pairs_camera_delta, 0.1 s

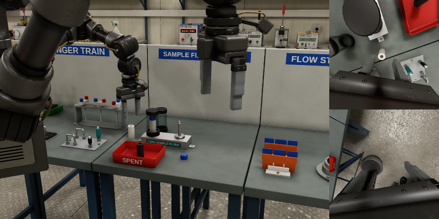R 110 -28 703, 2 95 31, 36 28 -89, 110. L -140 19 1490, 1 95 30, -81 18 -56, 48. Base. Camera 591, -2 -95 -31

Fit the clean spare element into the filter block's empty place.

R: position x=+0 y=+0 z=+0 | L: position x=-3 y=+22 z=+21 rotation rx=+0.5 ry=-0.8 rz=-0.6 | base forward=+0 left=+0 turn_left=+0.0
